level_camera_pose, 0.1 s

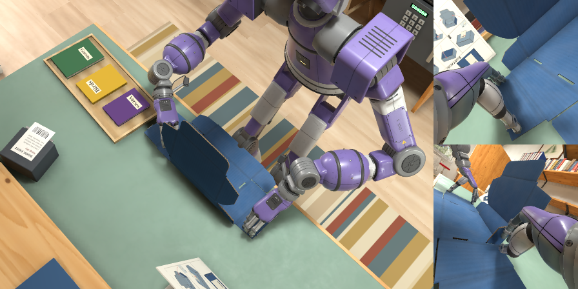R -35 1383 792, 10 82 -56, 15 -57 -81, 12, tips 15 34 124, 21 61 126, 4 60 125, -13 61 122. L 236 1417 564, -2 100 -2, 80 3 60, 96, tips 14 12 123, 21 -101 126, 5 -100 124, -13 -103 122. Base. Camera 2167, 6 87 50, 100 -7 0
R491846448510582444515443419012t500500500i500500500m500500500r500500500 L559854391498600498580503560096t500500500i500500500m500500500r500500500 B500500500

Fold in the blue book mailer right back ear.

R497846443504585447506447416013i500501500 L560858392499600499580501560095t501496501i500499500m500498501r500499500
